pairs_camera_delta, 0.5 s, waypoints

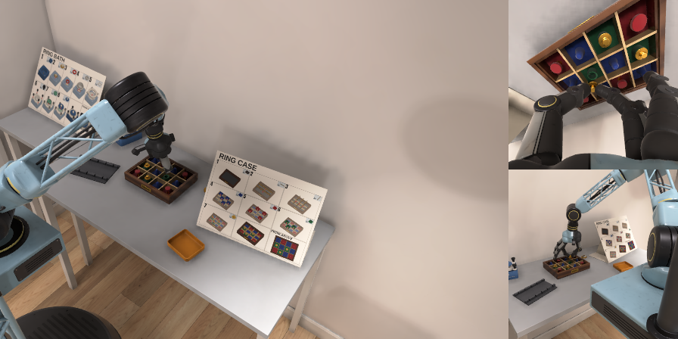R -359 -13 1632, 4 65 76, -46 -66 59, 6, tips 0 -16 175, 30 95 176, 0 13 177, -30 95 176. Camera 1987, 11 -75 -65

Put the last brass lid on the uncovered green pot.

position x=-5 y=+20 z=+17 rotation rx=+0.8 ry=+1.9 rz=-2.0 grip=-6 thumb thumb_x=+0 thumb_y=+7 thumb_z=-3 index index_x=+0 index_y=+0 index_z=+0 middle middle_x=+0 middle_y=-12 middle_z=-5 ring ring_x=+0 ring_y=+0 ring_z=+0
